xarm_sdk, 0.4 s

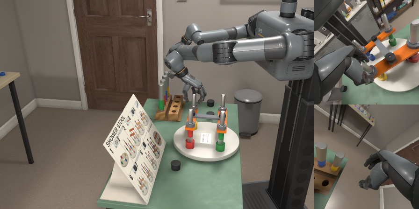R 430 -522 234, 0 -1 -100, 86 -51 0, 49, tips 17 14 124, 26 79 124, 6 80 125, -13 41 67. L 429 -83 191, 0 1 -100, 94 -34 0, 46, tips 17 -15 123, 26 -78 125, 6 -78 124, -13 -40 67. Base. Camera 801 1314 916, -12 -88 -46, -99 15 -3
right.set_servo_cartesian([430.0, -521.7, 233.6, 180.0, 0.4, 59.3])
right.set_gripper_position(436)
right.move_thumb(16.8, 13.9, 123.6)
right.move_index(26.5, 79.1, 124.4)
right.move_middle(5.6, 80.2, 125.0)
right.move_ring(-13.1, 40.5, 66.6)
left.set_servo_cartesian([428.5, -83.3, 191.0, 179.9, -0.5, 70.3])
left.set_gripper_position(406)
left.move_thumb(17.1, -15.5, 123.2)
left.move_index(26.4, -78.0, 124.5)
left.move_middle(5.6, -77.7, 124.1)
left.move_ring(-13.1, -40.3, 67.3)
base.move(0.0, 0.0, 0.0)

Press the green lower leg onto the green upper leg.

right.set_servo_cartesian([430.0, -521.4, 233.8, 180.0, 0.4, 59.3])
right.set_gripper_position(432)
right.move_thumb(16.8, 13.8, 123.6)
right.move_index(26.7, 79.6, 124.8)
right.move_middle(5.6, 80.0, 125.0)
right.move_ring(-13.3, 40.6, 66.3)
left.set_servo_cartesian([428.6, -83.5, 168.0, 179.8, -0.5, 70.3])
left.move_thumb(17.2, -15.1, 123.2)
left.move_index(26.4, -78.1, 125.2)
left.move_middle(5.6, -77.3, 124.1)
left.move_ring(-13.1, -40.3, 66.3)
